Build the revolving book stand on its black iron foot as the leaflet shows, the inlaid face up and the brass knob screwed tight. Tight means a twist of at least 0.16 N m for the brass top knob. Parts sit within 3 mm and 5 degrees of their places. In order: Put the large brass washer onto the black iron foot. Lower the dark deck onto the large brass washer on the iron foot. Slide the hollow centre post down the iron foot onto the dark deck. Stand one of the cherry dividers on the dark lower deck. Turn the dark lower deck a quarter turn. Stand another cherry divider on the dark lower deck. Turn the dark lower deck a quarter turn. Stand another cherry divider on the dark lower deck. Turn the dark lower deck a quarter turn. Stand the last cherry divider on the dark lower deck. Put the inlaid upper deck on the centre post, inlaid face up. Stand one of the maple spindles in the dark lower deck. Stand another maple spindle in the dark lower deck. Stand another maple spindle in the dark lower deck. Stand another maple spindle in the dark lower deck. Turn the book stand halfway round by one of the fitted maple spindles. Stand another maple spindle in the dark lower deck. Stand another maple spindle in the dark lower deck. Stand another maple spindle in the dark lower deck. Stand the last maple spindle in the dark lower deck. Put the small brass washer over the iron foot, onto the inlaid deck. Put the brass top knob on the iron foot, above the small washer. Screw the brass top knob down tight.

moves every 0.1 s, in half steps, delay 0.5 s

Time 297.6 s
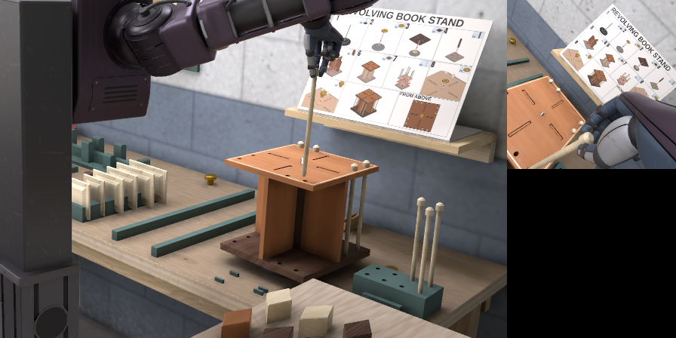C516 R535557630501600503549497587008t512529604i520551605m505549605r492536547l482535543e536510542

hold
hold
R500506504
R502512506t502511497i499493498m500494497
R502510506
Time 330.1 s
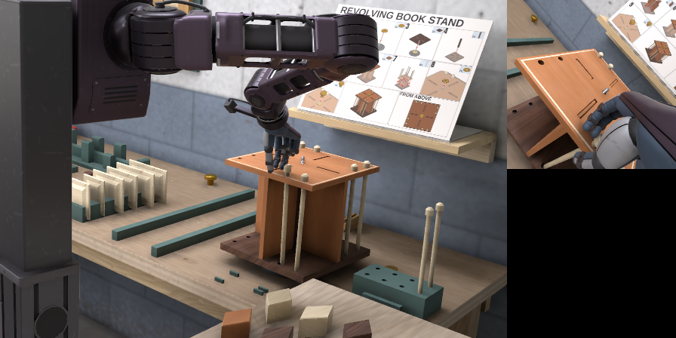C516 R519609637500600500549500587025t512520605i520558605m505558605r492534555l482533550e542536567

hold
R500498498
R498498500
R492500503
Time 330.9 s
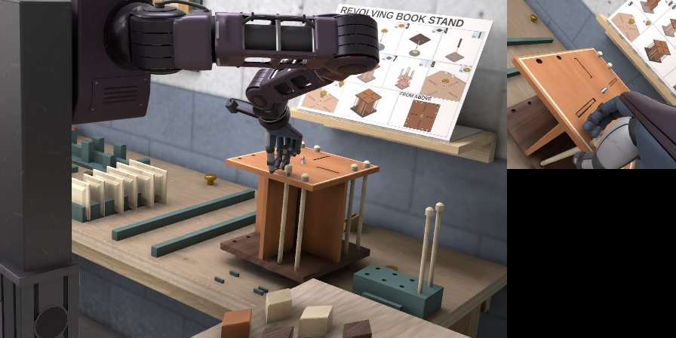C516 R519609637500600500549500587025t512520605i520558605m505558605r492534555l482533550e542536566

hold
R498498500
R500498500
R516498503
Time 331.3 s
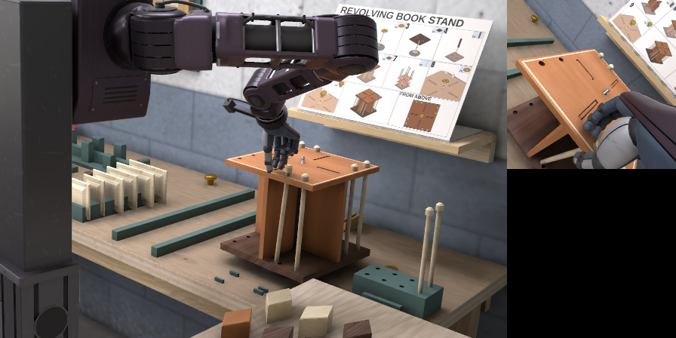C516 R518609638500600499549501587025t512520605i520558605m505558605r492534555l482533550e542536567

R532500504e501488488
R542500503502502500500
R540498501
R534500502
R526498502
R521498507
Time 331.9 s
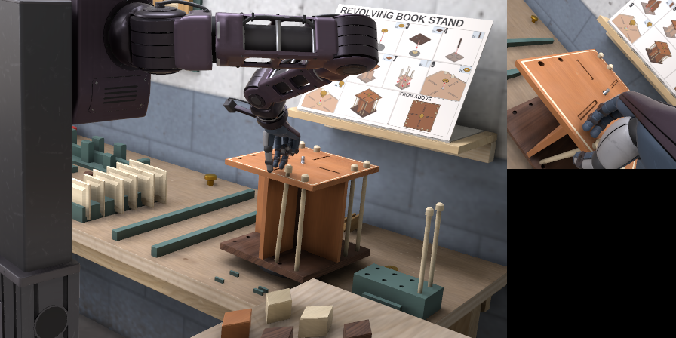C516 R520609638500600499549501587025t512520605i520558605m505558605r492534555l482533550e542535566

R515498509
R507500508
R500500506
hold
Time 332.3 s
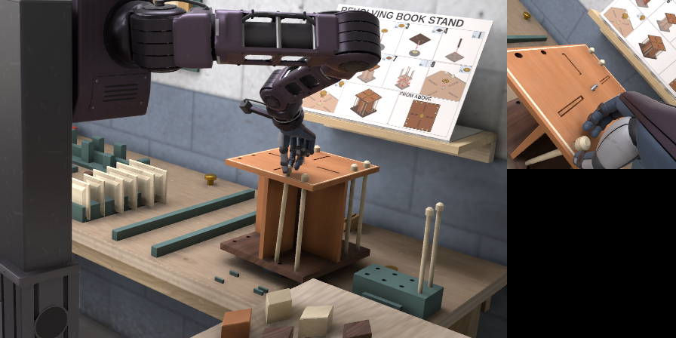C516 R528609638500600500549500587025t512520605i520558605m505558605r492534555l482533550e543534563

R496498502
R496498502
R494498502
hold
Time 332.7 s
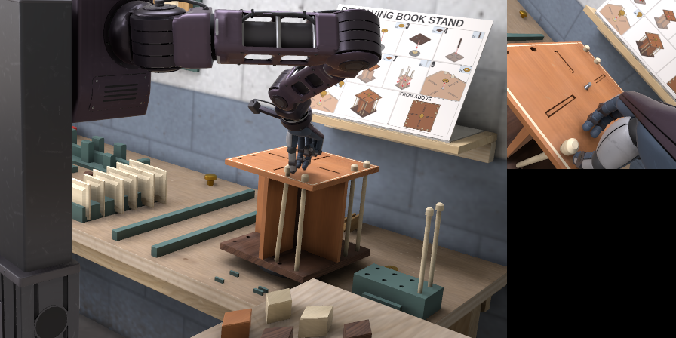C516 R531609640500600500549500587025t512520605i520558605m505558605r492534555l482533550e543534564

R494500502
Rt501501500
R496500502
R496498502
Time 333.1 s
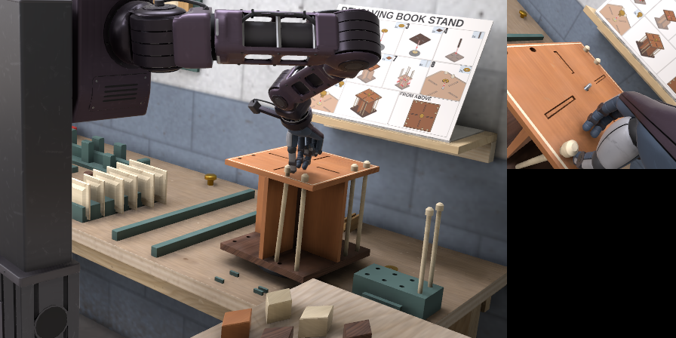C516 R531609640500600500549500587025t512520605i520558605m505558605r492534555l482533550e543534564

hold
R494498502
R494500502
R496500502
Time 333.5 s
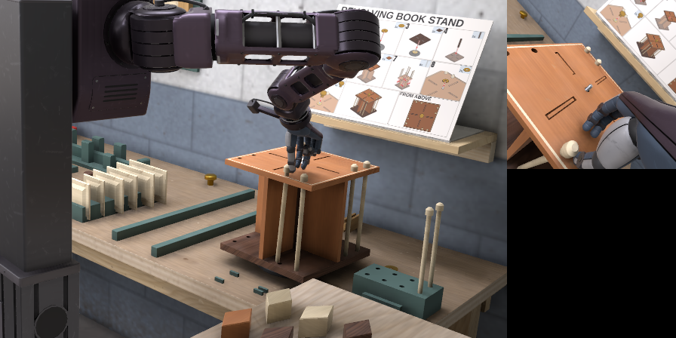C516 R530609640500600500549500587025t512520605i520558605m505558605r492534555l482533550e543534564

hold
R504500496
R507500491
R505498492
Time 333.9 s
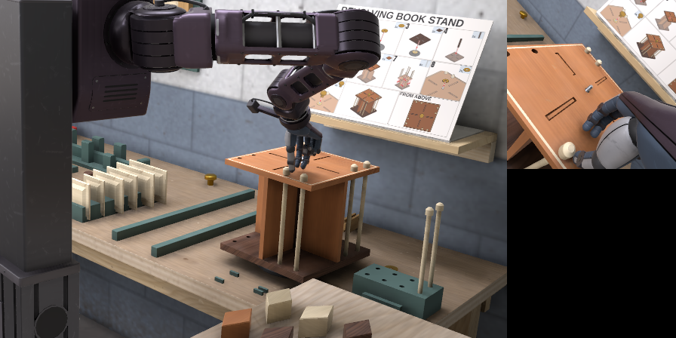C516 R530609641500600500549500587025t513521605i520558605m505558605r492534555l482533550e542534565

R502498496
hold
hold
hold
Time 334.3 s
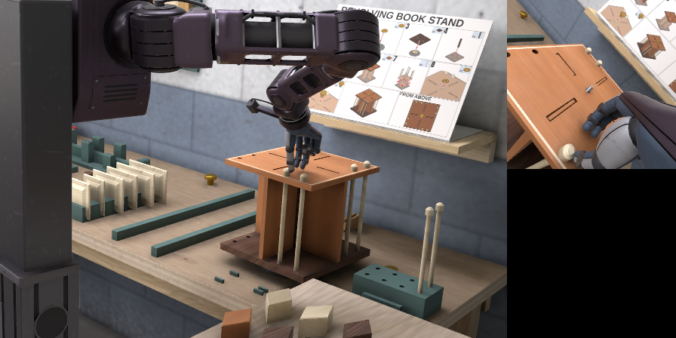C516 R530609641500600500549500587025t513521605i520558605m505558605r492534555l482533550e543534564

R496476500
R502452498e497462488
R527440486
R554448470t500499500i500501500m500501500
R583468456e499496422
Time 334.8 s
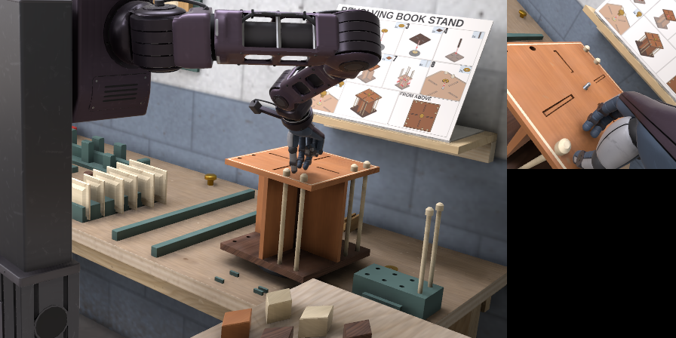C516 R531609640500600500549500587025t513521605i520558605m505558605r492534555l482533550e543534563

R599494449e497516426
R607516448e497532434
R609528450e497532452
R607532450e495522464
